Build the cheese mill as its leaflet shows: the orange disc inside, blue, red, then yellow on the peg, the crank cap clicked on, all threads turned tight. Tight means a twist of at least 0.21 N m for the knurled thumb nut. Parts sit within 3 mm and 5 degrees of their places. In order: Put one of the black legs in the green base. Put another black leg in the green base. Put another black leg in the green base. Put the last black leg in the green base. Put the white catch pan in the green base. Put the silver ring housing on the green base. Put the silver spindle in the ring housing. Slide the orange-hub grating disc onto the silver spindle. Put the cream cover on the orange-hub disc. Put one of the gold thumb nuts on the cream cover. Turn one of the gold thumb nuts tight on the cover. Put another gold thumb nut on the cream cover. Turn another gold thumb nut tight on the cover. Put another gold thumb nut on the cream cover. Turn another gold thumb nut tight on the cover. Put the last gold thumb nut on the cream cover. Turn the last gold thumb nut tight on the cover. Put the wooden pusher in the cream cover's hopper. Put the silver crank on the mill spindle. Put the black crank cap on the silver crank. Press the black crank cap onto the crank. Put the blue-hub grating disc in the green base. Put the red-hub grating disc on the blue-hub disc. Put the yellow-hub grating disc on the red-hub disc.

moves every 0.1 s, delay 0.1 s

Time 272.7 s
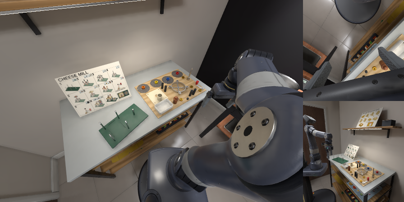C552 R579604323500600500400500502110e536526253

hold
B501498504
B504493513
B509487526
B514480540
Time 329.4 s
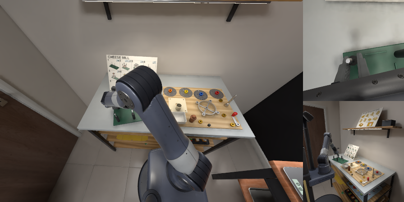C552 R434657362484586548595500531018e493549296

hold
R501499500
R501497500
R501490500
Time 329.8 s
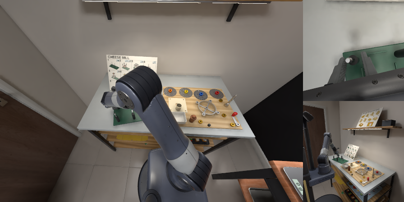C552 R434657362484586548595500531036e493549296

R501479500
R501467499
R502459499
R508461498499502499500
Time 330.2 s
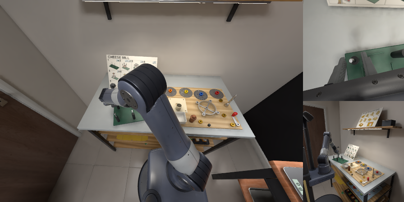C552 R434649362484586548595500531036e496545294

R516470496499504499500
R532482492498510500500
R548494489496518500503
R556502487495524499500
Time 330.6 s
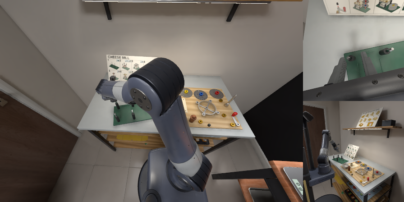C552 R442636361488587548597500524036e505538288

R558506486495528499515
R555507487495529500500
R553507488494529501527
R551507489494529502500
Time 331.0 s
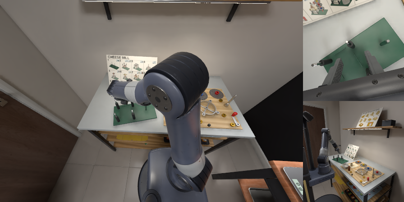C552 R466638355506591542599500484054e513534285

R548507489495528502530
R548507489495528503500
R548506489495529503518
R548506489495529503500
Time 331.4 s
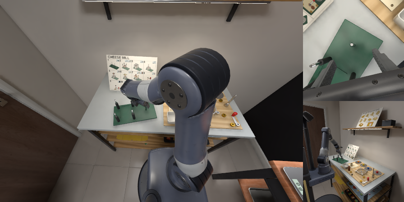C552 R487641351518594528583501444089e520532284

R549506488496529504500
R549506488497528505500
R551507488497528505500
R554508488497528505500
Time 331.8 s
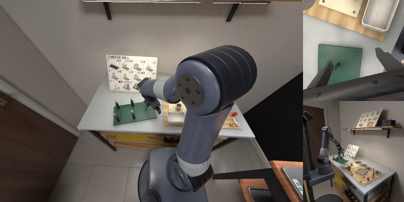C552 R508644346521597513551501414098e527530283

R554507487498527505500
R553506487499524504500
R549506489500520503500
R535505492500513502500
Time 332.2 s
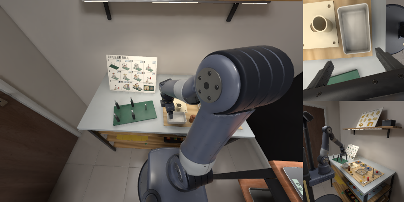C552 R532647341516599502512500401098e535529282

R523503494500507501500
R511501498500503500500
R504500499
hold
